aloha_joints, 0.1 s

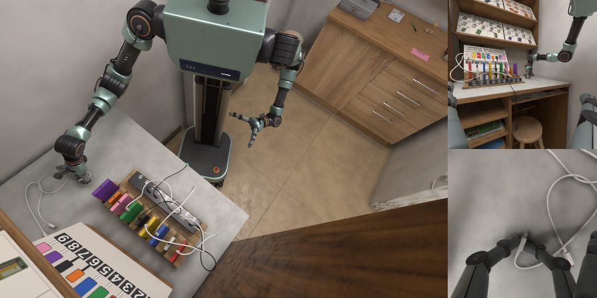R joints 13 30 82 21 -78 107, 543 -478 878, 29 -17 -94, -36 -93 6, 51, tips 0 -12 144, 12 104 128, -12 8 144. L joints -54 22 95 147 -76 -60, 165 170 947, 56 -80 20, -81 -58 -5, 126, tips 0 96 132, 12 -103 128, -12 -103 128. Torso joints 807. Base. Camera 733 77 1848, -44 4 -90, -16 98 12
[-0.941, 0.384, 1.663, 2.562, -1.325, -1.055, 1.00, 0.000, 0.096, 0.132, 0.012, -0.103, 0.128, -0.012, -0.103, 0.128, 0.221, 0.530, 1.432, 0.362, -1.363, 1.867, 0.41, 0.000, -0.012, 0.144, 0.012, 0.104, 0.128, -0.012, 0.008, 0.144, 0.807, 0.000, 0.000, 0.000]

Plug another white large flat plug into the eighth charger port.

[-0.941, 0.384, 1.663, 2.562, -1.325, -1.055, 1.00, 0.000, 0.096, 0.132, 0.012, -0.103, 0.128, -0.012, -0.103, 0.128, 0.104, 0.440, 1.562, 0.040, -1.238, 1.992, 0.38, 0.000, -0.006, 0.140, 0.012, 0.104, 0.128, -0.012, 0.011, 0.146, 0.807, 0.000, 0.000, 0.000]
